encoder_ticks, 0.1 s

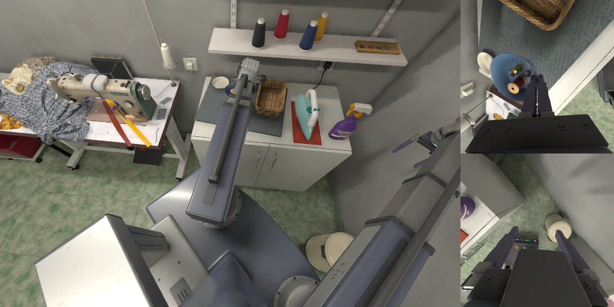R joints 0 150 192 0 -90 0, 793 -169 146, 0 0 -100, 0 -100 0, 80. L joints 36 23 57 -11 -75 127, 460 526 158, 9 30 -95, -29 -90 -31, 2. Torso joints 695. Camera 2 50 826, 30 36 -88, 77 -64 0
2048,150,192,2048,1023,2048,80,2461,23,57,1923,1190,3496,2,695

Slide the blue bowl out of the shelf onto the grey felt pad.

2048,150,192,2048,1023,2048,80,2461,23,58,1922,1191,3497,0,667
